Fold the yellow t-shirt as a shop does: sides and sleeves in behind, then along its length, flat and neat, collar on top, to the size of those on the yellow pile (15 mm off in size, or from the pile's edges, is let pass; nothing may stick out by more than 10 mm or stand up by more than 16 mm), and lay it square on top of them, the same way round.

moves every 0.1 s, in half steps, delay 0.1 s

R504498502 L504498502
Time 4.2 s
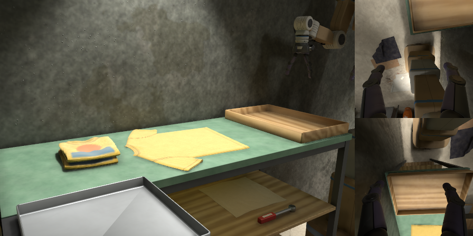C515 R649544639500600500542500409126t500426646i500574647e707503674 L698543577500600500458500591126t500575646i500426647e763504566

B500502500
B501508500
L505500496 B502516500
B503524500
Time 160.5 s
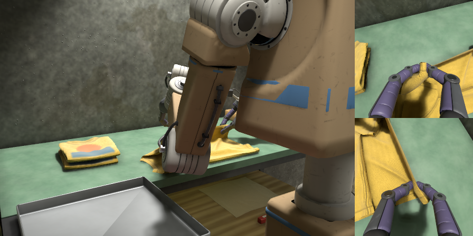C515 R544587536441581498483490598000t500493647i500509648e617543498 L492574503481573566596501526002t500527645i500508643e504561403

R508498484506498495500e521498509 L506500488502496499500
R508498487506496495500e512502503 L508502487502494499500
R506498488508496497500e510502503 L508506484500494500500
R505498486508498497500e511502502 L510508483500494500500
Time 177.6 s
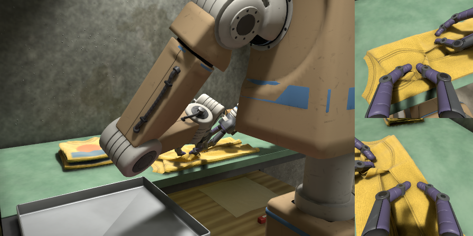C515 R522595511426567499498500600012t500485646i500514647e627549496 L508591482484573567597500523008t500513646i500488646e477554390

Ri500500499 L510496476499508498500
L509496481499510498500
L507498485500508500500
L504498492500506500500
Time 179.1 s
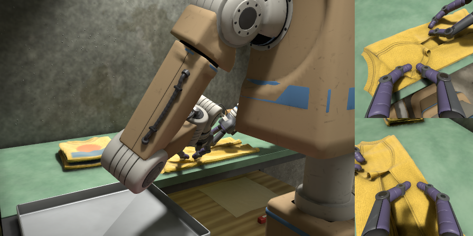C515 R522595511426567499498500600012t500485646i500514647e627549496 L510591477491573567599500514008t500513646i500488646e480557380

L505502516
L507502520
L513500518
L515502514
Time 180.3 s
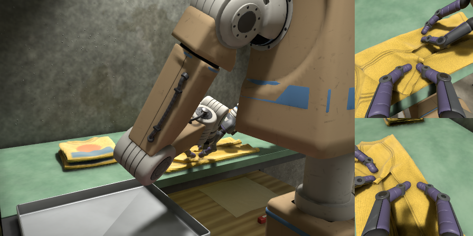C515 R522595511426567499498500600012t500485646i500514646e627549496 L516594486491573567599500514008t500513646i500488646e484558390

hold
hold
Ri500500501
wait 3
L500490497
L500482497
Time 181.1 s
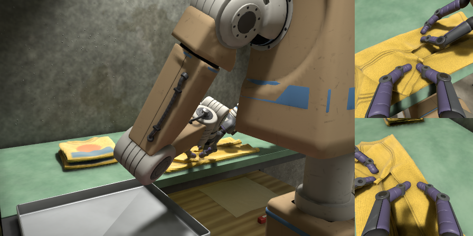C515 R522595511426567499498500600012t500485646i500514647e627549496 L516594486491573567599500514008t500512646i500488646e484558390

L500476497
L496474498500498500500
Rt500500501 L486478498498494501500
L474484499497490500500
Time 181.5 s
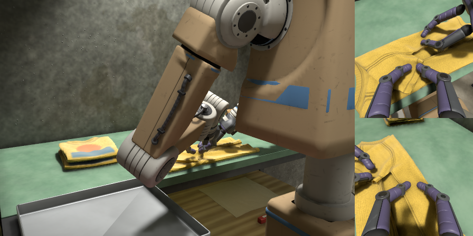C515 R522595511426567499498500600012t500485646i500514647e627549496 L515590486491573567599499514008t500512646i500488646e486559389

L461486501497488500500
L448488501496488501500
Rt500499500 L444490501496488501500
L445494503494488499500
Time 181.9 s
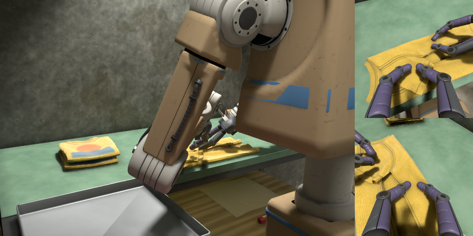C515 R522595511426567499498500600012t500486647i500514647e627549496 L507587486486575564598500522008t500512646i500488646e492562387

L451498504497490500500
Rt500499500 L454504501498492501500
L457508502498492501500
L458512503498492501500
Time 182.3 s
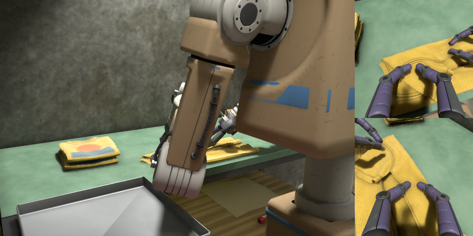C515 R522595511426567499498500600012t500485646i500514647e627549496 L496587486482577561596500529008t500512646i500488646e500565387

Rt500499500i500501500 L461514504498494501500
L464512502498494501500
L476508500497494500500
L484504499497494500500
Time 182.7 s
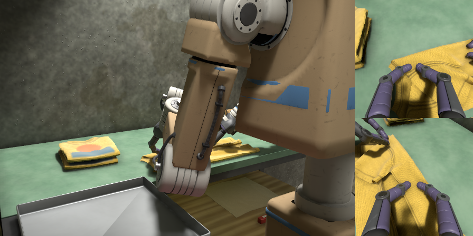C515 R522595511426567499498500600012t500485646i500514647e627549496 L487591487479578559594500533008t500512646i500488646e502565388

L493502500e484494505
Le484494502
hold
hold
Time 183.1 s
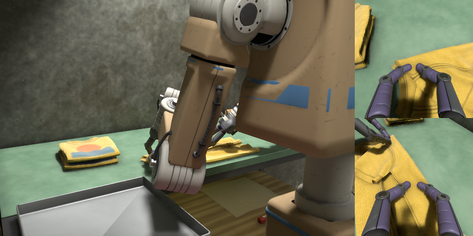C515 R522595511426567499498500600012t500485646i500514647e627548496 L485592487478579557593501536008t500512646i500488646e499564389

hold
hold
Rt500500499 L502496499
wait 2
Rt500500501
Rt500501500i500496499
Rt500504499i500491497
Rt500507497i500488495 L502500499
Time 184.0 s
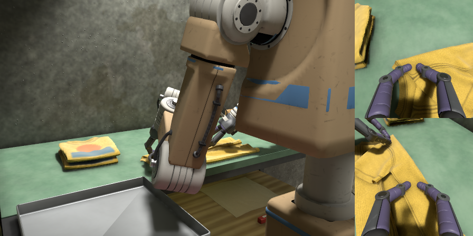C515 R522595511426567499498500600010t500486645i500513646e627548495 L485592488478579557593500536008t500512646i500488646e500564389

Rt500504498i500493497 L500504500
Rt500501500i500498500 L500506500
Rt500499501i500501501 L502506499
Rt500499501i500502501 L502504499
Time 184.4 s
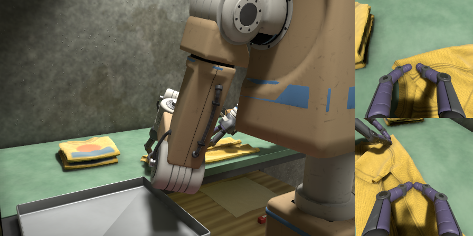C515 R522595511426567499498500600000t500489644i500506644e627548495 L485593488478579557593500536008t500512646i500488646e499564389

Ri500502501 L502502499
Rt500499501 L500500500
Ri500502501 L498500501
L498498504
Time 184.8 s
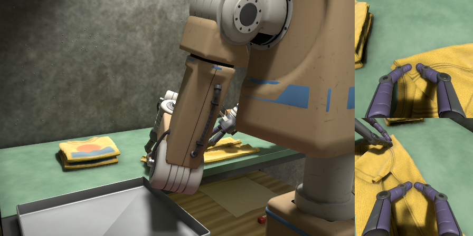C515 R522595511426567499498500600003t500489645i500508645e627548495 L485594488478579557593500536008t500512646i500488646e499564388

L498498507
L497498510
Ri500501501 L495496511
L494496512
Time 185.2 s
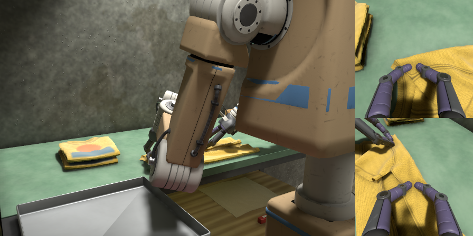C515 R522595511426567499498500600004t500488645i500509645e627548495 L484594490478579557593500536008t500512646i500488646e499564390

L495498511
L496498508
L496498505
hold
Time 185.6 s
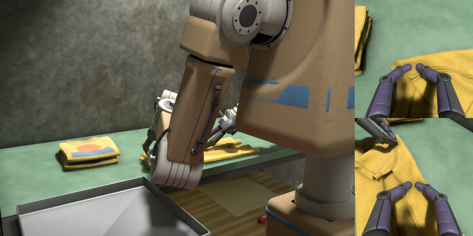C515 R522595511426567499498500600004t500488645i500509646e627548495 L483594492478579557593500536008t500512646i500488646e499563392

L500496500
hold
hold
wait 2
Le472492503
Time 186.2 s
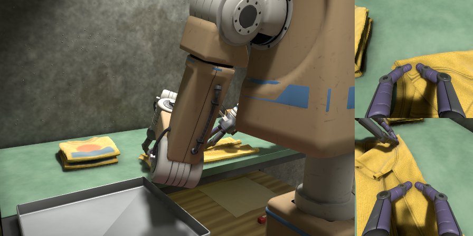C515 R522595511426567499498500600004t500488645i500509646e627548495 L482594493478579557593500536008t500512646i500488646e499563393

Le455486506
Le454482509
Le457480512
R502496499t500498501i500502501 L502494499t500509500i500491500e465480513
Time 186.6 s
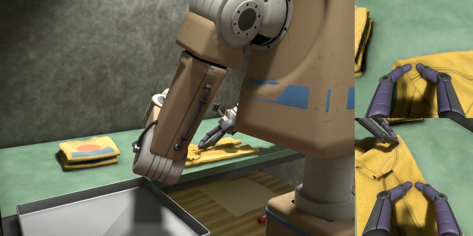C515 R522595511426567499498500600004t500488645i500509646e627548496 L482594493477579557593501536008t500512646i500488646e491560393

R502488499t500482504i500519504 L502486499t500521500i500479500e485490513
R502480499t500458504i500544504 L502478499e505498514
R502480499t500452500i500554499 L504476499498504501500e515504514
R502482499t500463496i500542496 L504478499498510504500e518506514
